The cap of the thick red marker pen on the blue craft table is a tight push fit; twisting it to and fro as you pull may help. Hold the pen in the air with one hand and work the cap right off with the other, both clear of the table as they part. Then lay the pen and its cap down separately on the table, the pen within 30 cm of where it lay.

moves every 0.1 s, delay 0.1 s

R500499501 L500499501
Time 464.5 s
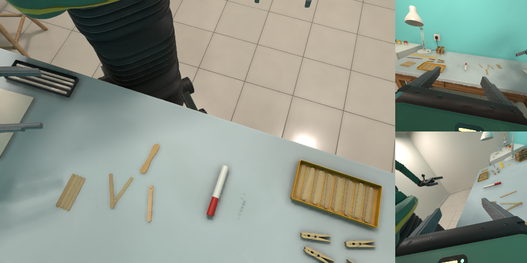C568 R410637328597522514508527404110e359553352 L550628388477526406405513527110e538538457

L498501495
L494504487501500500494
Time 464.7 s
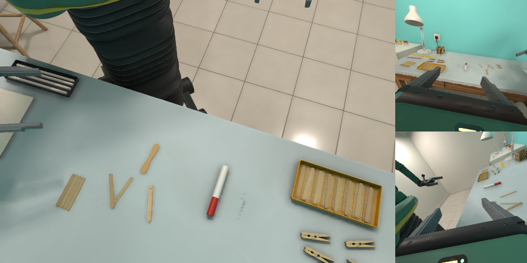C568 R410637328597522514508527404110e359553352 L550629388477526406405513527110e538538457

L490507476502500500500
L487510467503501500490
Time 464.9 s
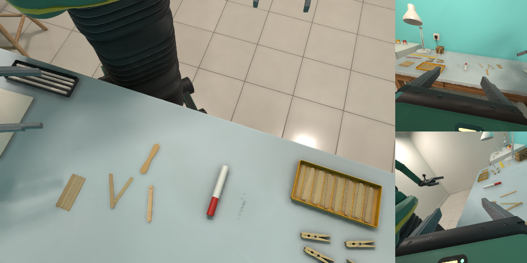C568 R410637328597522514508527404110e359553352 L548630384477527406405512527110e539538456

L485513461504501499500
L484515457505500499495
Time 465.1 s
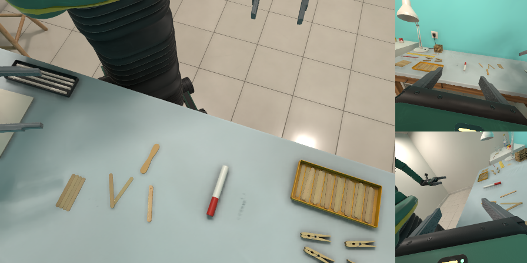C568 R410637328597522514508527404110e359553352 L546632378476528407405512528100e540539452

L483515455505500500500
L482515454505500500495
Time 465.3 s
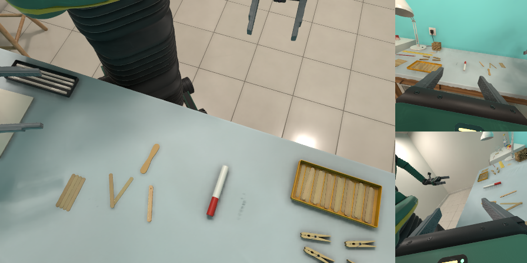C568 R410637328597522514508527404110e359553352 L543635369476531408405511529095e540540447

L483515454505500499500
L483515454505500499495
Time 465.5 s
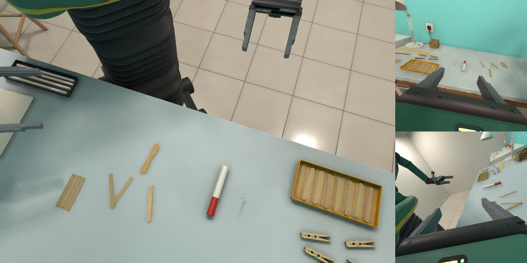C568 R410637328597522514508527404110e359553352 L539639359475534409405510530090e541542441

L483515455506500499500
L483515455506500499495
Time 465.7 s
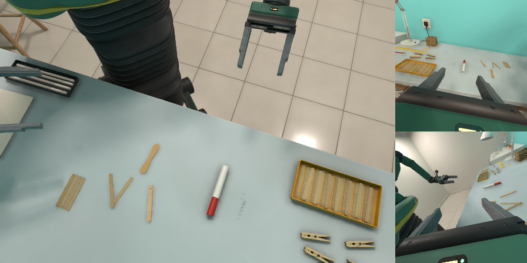C568 R410637328597522514508527404110e359553352 L534644346474538411405509531085e541544435

L483516455506500499500
L483516455505500499494
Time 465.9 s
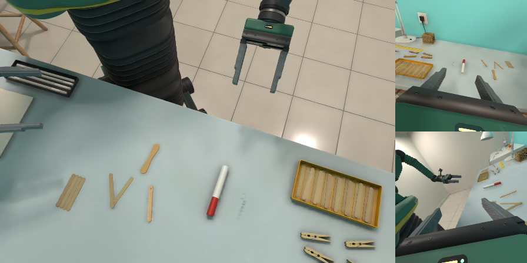C568 R410637328597522514508527404110e359553352 L530647336474542413406508532080e541546429

R500498501 L484516455506500499500
L484517455506500500493
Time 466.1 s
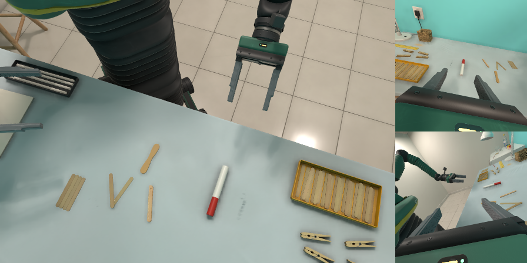C568 R410637328597522514508527404110e359553352 L526651326474546415406507533074e540550422

L484518455506500499500
L484519456507500499492
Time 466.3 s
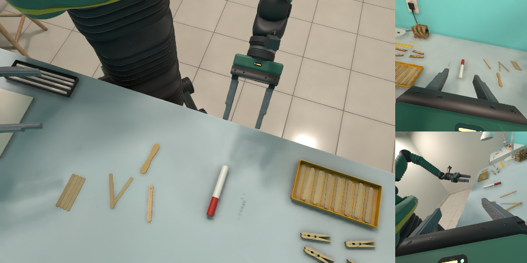C568 R410637328597522514508527404110e359553352 L523656316473550417406505534067e538553415

L484520457507500499500
L485522458508500499493
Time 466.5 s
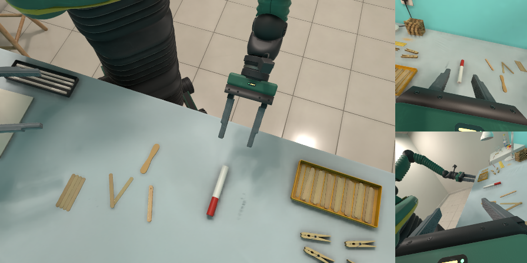C568 R410637328597522514508527404110e359553352 L519660307473554420406504535059e536558408

L487523461508501499500
L490522467507500499495
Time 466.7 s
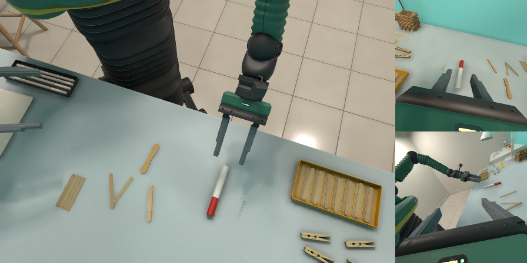C568 R410637328597522514508527404110e359553352 L515665298472559424407502536052e534564402

L492520475506500499500
L494518482504500499497
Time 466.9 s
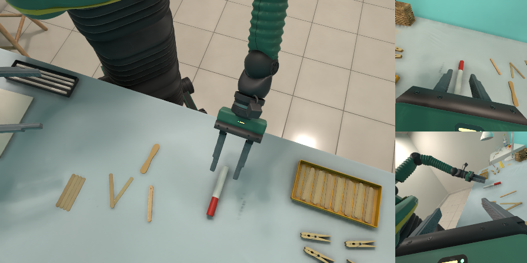C568 R410637328597522514508527404110e359553352 L513671291472563427407500536047e531570396

L497514488502500499500
L499510493
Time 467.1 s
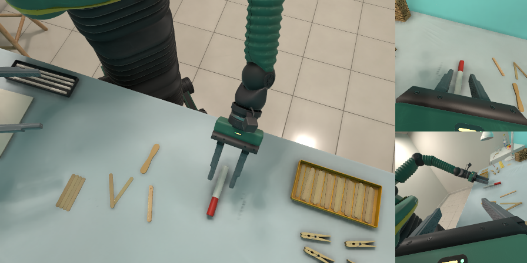C568 R410637328597522514508527404110e359553352 L511675287472565429407500537044e526574391

L500505497
hold
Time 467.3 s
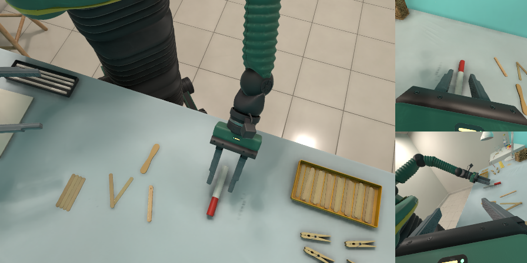C568 R410637328597522514508527404110e359553352 L511677286472565430407500537044e524576389

hold
hold
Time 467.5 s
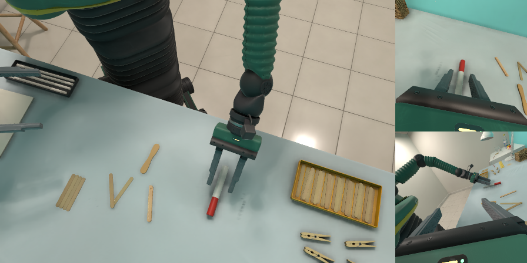C568 R410637328597522514508527404110e359553352 L511677286472565429407500537044e524577389

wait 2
L501498502
L501497502
